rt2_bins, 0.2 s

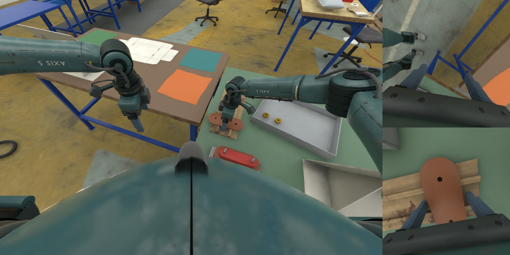R 529 -166 860, 0 -1 -100, -94 35 -1, 88. L 414 166 1034, 0 0 -100, 100 4 0, 86. Base. Head 0 55. Camera 101 0 1419, 57 0 -82, 0 -100 0

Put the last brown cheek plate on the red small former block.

0 128 128 128 130 128 128 144 128 128 128 128 128 128 55 128 128 128 128 128
